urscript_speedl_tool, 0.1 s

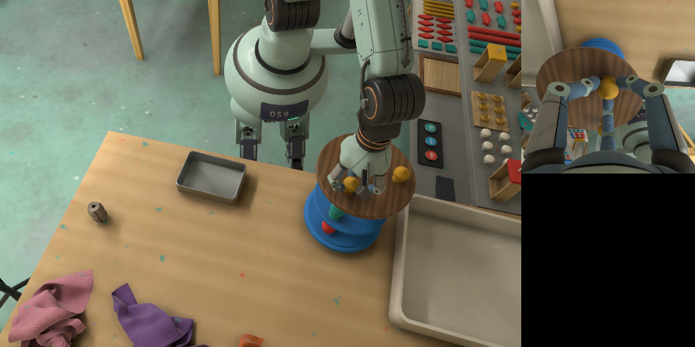R 228 681 401, 1 100 -1, -75 2 66, 27, tips 0 -22 146, 18 11 146, -19 10 146. Base. Camera 962, 5 85 52, 100 -6 0

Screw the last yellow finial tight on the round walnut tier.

speedl(in_tool([0.000, 0.000, 0.000, 0.00, 0.00, -0.04]), a=5)
rq_move(233)
set_thumb([0.000, -0.029, 0.006])
set_index([0.039, 0.017, 0.019])
set_middle([-0.034, 0.028, 0.016])
set_base([0.000, 0.000, 0.00])
